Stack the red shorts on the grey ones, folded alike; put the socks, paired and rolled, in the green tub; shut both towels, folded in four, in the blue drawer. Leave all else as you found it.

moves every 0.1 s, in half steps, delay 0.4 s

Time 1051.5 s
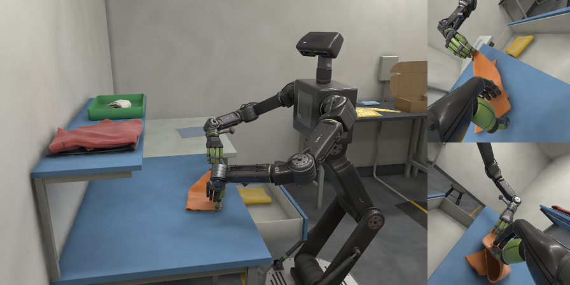C519 R502660648502591458515458410002t515538625i521556626m503555625r487550622l472551609e546623744 L500683592485598508495508400054t515488624i521419625m504418625r487418621l472416610e573622543

hold
hold
hold
hold
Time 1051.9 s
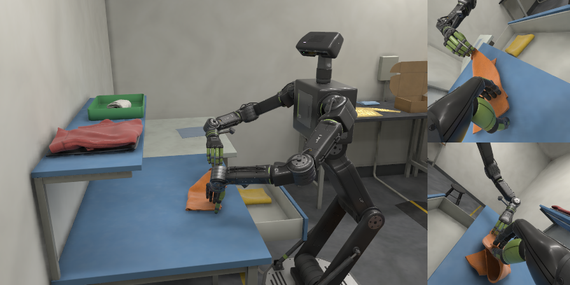C519 R502660648502591458515458410002t515538625i521556626m503555625r487550622l472551609e546623744 L500684592485599508496508400054t515488624i521419625m504419625r487418621l472416610e572623543

L503498500
hold
L503498500
hold
Li499500501
hold
Lt500496500i500502500m500501500r500506500l500506500
L502498504t501486499i500507499m500504500
L501498506502500501500t500496500i501505499r500504500l500503500
L503498507t501488498i500507499m500505499r500504500l500503500
L502498504503502500500t500502500i500503500m500503500r500502500
L502498504t501491499i500505500r500504500l500505500
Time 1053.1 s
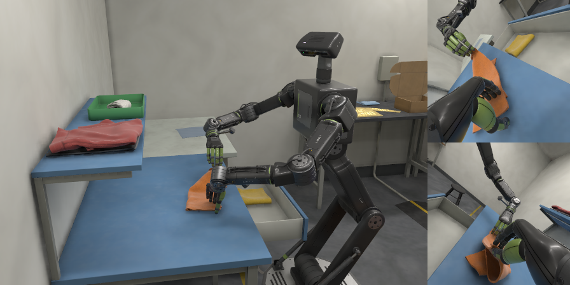C519 R502659648502591458515458410002t515538625i521556626m503555625r487550622l472551609e546623744 L500684592485598508496508400054t515487624i520419626m504419625r487419621l472417610e573623543

L501498506502500501500t502478494i500512498m500507499r500504500l500504500
L504498505502500501500t504462486i500520495m500511497r500504500l500504500
L502498504503500500500t504465484i499521494m500513496r500505500l500504500
L502498504503500500500t501483493i499513497m500509498r500506500l500506500
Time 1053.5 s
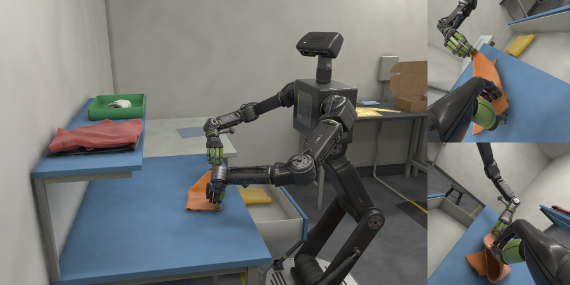C519 R502660648502591458515458410002t515538625i521556626m503555625r487550622l472551609e546623744 L500684593485598510495509401037t516476623i521425625m504424625r487425621l472423610e573624544

L502498504t500495499i499510498m500504500r500507500l500507500
L502498504502500501500t499501502i500507499m500501501r500506500l501506499
L501498506t499505503i500505499m500500501r500505500l501505499
Lt499507504i500503500l500504500
